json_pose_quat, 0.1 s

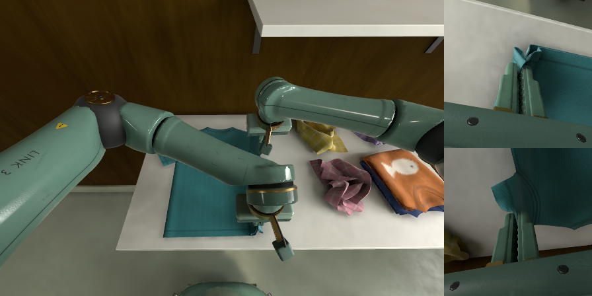R 557 -130 837, 31 -7 -95, 0 100 -8, 3. L 315 -92 798, 1 -7 -100, 0 100 -7, 5. Base. Head 0 52. Camera 185 0 1264, 61 0 -79, 0 -100 0
{"right": {"position": [0.557, -0.130, 0.837], "rotation": [0.156, -0.004, 0.987, -0.038], "gripper": 0.003}, "left": {"position": [0.315, -0.092, 0.798], "rotation": [0.003, 0.001, 0.999, -0.037], "gripper": 0.005}, "base": [0.000, 0.000, 0.000], "head": [0.001, 0.909]}

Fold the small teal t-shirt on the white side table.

{"right": {"position": [0.558, -0.113, 0.843], "rotation": [0.155, -0.005, 0.987, -0.047], "gripper": 0.001}, "left": {"position": [0.315, -0.086, 0.801], "rotation": [0.003, 0.001, 0.999, -0.046], "gripper": 0.007}}
